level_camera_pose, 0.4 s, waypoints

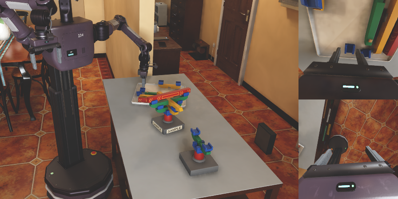R -455 481 1261, 1 100 0, -73 1 -68, 110. L -18 910 1998, 0 100 0, -9 0 -100, 48. Base. Camera 977, 1 46 89, 100 -2 0
R386620565501600500427501432110 L496727749500600500491500400048 B500500500

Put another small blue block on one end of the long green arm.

R386620565500600500427500432110 L493728748500600500489500401048 B501500500
